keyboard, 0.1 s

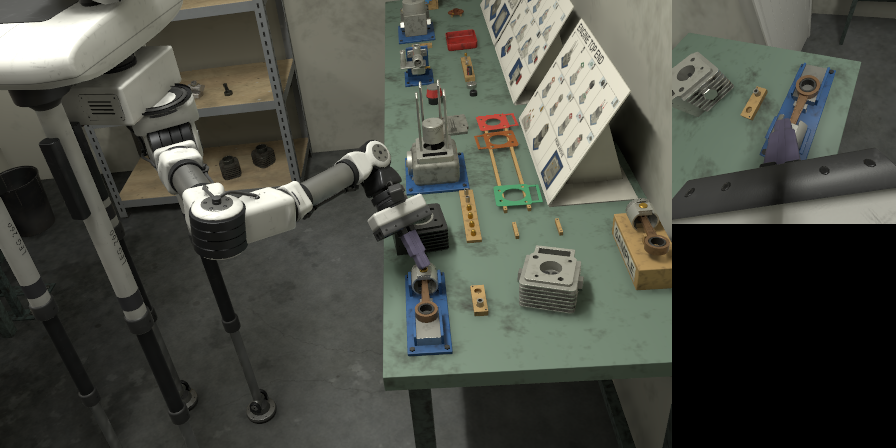R 44 836 1030, 34 70 -62, -87 0 -49, 0. Base. Camera 912, -8 57 82, 99 15 0

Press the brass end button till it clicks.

> f1
